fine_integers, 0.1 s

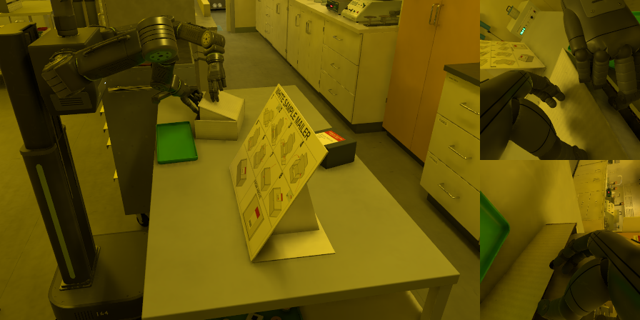R 452 4 82, 59 -15 -80, 27 96 1, 43, tips 13 11 104, 19 68 105, 4 66 104, -8 33 56, -18 33 50. L 520 19 123, 13 -4 -99, 19 98 -2, 63, tips 13 -1 105, 21 -77 105, 5 -77 105, -8 -34 55, -18 -33 50. Base. Camera 404 -1365 621, 12 86 -49, 99 -15 -2
45238,411,8156,3435,24692,-957,4320,1301,1120,10432,1946,6785,10542,442,6615,10410,-824,3340,5550,-1816,3284,4993,51951,1866,12345,2875,29910,-477,6300,1315,-121,10473,2080,-7655,10513,504,-7706,10529,-846,-3428,5520,-1786,-3299,4996,0,0,0

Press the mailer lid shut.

45232,388,8029,3414,24523,-894,4477,1750,958,10454,1944,6790,10543,340,6622,10511,-835,3361,5527,-1809,3281,4956,51805,1914,12010,2849,29931,-503,6276,1715,-221,10373,1972,-7658,10512,503,-7725,10530,-848,-3429,5524,-1760,-3301,5006,-1,-7,0
